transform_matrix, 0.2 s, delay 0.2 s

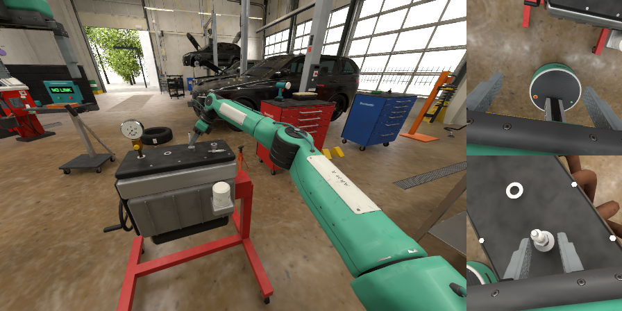R 849 -64 49, 21 53 -82, 93 -37 -1, 37. L 615 236 336, 0 0 -100, 0 -100 0, 110. Camera 143 -29 336, 84 -28 -47, -32 -95 0
right matrix: 0.310 0.927 0.210 0.849 0.761 -0.374 0.531 -0.064 0.571 -0.005 -0.821 0.049; gripper: 0.037
left matrix: 1.000 0.001 -0.003 0.615 0.001 -1.000 0.000 0.236 -0.003 0.000 -1.000 0.336; gripper: 0.110

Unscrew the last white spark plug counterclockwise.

right matrix: 0.712 0.501 0.492 0.840 0.413 -0.865 0.284 -0.061 0.568 0.001 -0.823 0.054
left matrix: 1.000 0.001 -0.002 0.614 0.001 -1.000 0.001 0.236 -0.002 -0.001 -1.000 0.337
